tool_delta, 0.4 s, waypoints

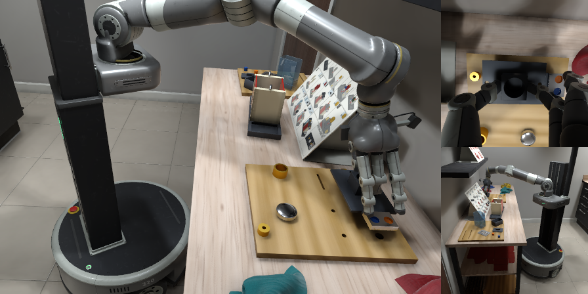R 381 436 561, 24 97 -3, 0 -3 -100, 45, tips 0 -36 175, 30 103 173, 0 32 177, -30 97 176. Base. Camera 1329, 4 55 83, 100 -8 0

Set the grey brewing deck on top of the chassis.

R458473400500500500485t500533487i500493503m500451476r500499500
